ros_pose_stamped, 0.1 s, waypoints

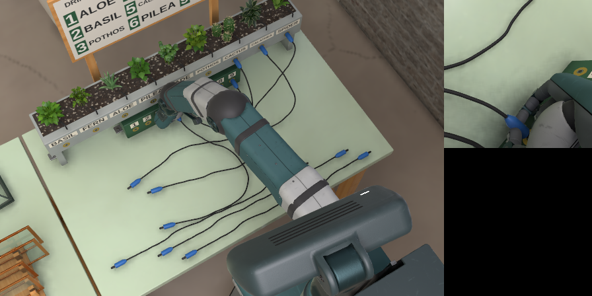R 694 53 25, 29 -57 -77, 11 82 -56, 2, tips 18 34 106, 18 57 108, 7 46 62. Base. Camera -135 363 1684, 36 -20 -91, -50 -87 -1
pose: {position: {x: 0.6942, y: 0.0530, z: 0.0255}, orientation: {x: 0.008, y: 0.941, z: -0.300, w: 0.157}}
gripper: {position: 0.0023}
thumb: {thumb_x: 0.0184, thumb_y: 0.0343, thumb_z: 0.1056}
index: {index_x: 0.0184, index_y: 0.0574, index_z: 0.1075}
middle: {middle_x: 0.0067, middle_y: 0.0457, middle_z: 0.0621}
base: {forward: 0.0000, left: 0.0000, turn_left: 0.000}

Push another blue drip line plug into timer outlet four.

pose: {position: {x: 0.7038, y: 0.0541, z: 0.0286}, orientation: {x: 0.009, y: 0.940, z: -0.301, w: 0.158}}
gripper: {position: 0.0000}
thumb: {thumb_x: 0.0204, thumb_y: 0.0503, thumb_z: 0.0976}
index: {index_x: 0.0224, index_y: 0.0414, index_z: 0.0965}
middle: {middle_x: 0.0067, middle_y: 0.0457, middle_z: 0.0620}
base: {forward: -0.0001, left: 0.0000, turn_left: -0.001}
